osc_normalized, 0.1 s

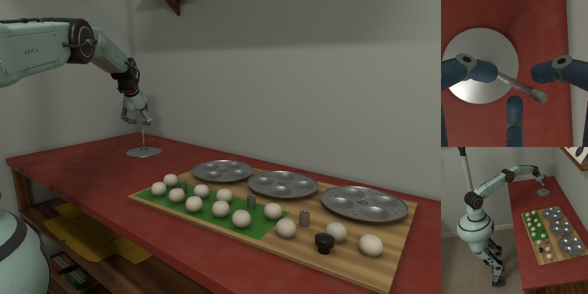R 679 501 131, 46 33 -82, 78 -60 19, 36, tips 0 -26 133, 22 13 132, -22 13 132. Base. Camera -65 -573 362, 72 64 -26, 66 -75 -1

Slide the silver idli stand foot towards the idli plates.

[0.000, 0.000, 0.000, 0.000, 0.000, 0.000, 0.63, 0.000, 0.000, 0.000, 0.000, 0.000, 0.000, 0.000, 0.000, 0.000, 0.000, 0.000, 0.000]
